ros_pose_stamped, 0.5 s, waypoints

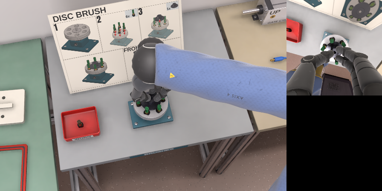R 623 -160 1022, 0 0 -100, 27 -96 0, 4, tips 0 -12 177, 15 14 179, -15 15 178. Base. Camera 161 -58 2098, 40 -7 -92, -18 -98 -1
pose: {position: {x: 0.6232, y: -0.1601, z: 1.0220}, orientation: {x: 0.990, y: 0.139, z: 0.001, w: 0.001}}
gripper: {position: 0.0037}
thumb: {thumb_x: 0.0000, thumb_y: -0.0121, thumb_z: 0.1767}
index: {index_x: 0.0152, index_y: 0.0137, index_z: 0.1788}
middle: {middle_x: -0.0152, middle_y: 0.0147, middle_z: 0.1784}
base: {forward: 0.0000, left: 0.0000, turn_left: 0.000}

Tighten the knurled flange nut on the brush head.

pose: {position: {x: 0.6238, y: -0.1602, z: 1.0186}, orientation: {x: 0.938, y: -0.347, z: -0.001, w: -0.001}}
gripper: {position: 0.0000}
thumb: {thumb_x: 0.0000, thumb_y: 0.0159, thumb_z: 0.1610}
index: {index_x: 0.0152, index_y: -0.0103, index_z: 0.1668}
middle: {middle_x: -0.0152, middle_y: -0.0091, middle_z: 0.1675}
